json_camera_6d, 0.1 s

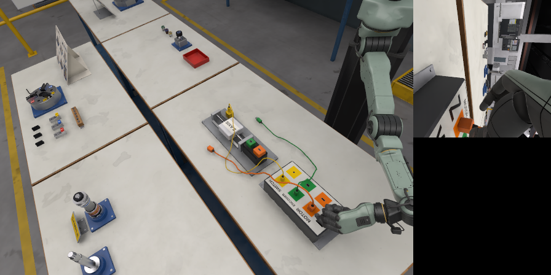R 436 277 938, -43 -9 90, -82 46 -34, 22, tips 19 28 149, 20 85 150, 8 52 89, -14 49 79. Base. Camera 1955, -14 -62 -77
{"arm": {"position": [0.436, 0.277, 0.938], "rotation": [0.380, 0.885, 0.269, -0.821, 0.456, -0.342], "gripper": 0.022, "thumb": [0.019, 0.028, 0.149], "index": [0.020, 0.085, 0.150], "middle": [0.008, 0.052, 0.089], "ring": [-0.014, 0.049, 0.079]}, "base": [0.000, 0.000, 0.000]}

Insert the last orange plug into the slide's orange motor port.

{"arm": {"position": [0.435, 0.276, 0.936], "rotation": [0.380, 0.885, 0.269, -0.821, 0.457, -0.342], "gripper": 0.021, "thumb": [0.019, 0.027, 0.149], "index": [0.020, 0.084, 0.149], "middle": [0.008, 0.052, 0.088], "ring": [-0.014, 0.049, 0.080]}, "base": [0.000, 0.000, 0.000]}
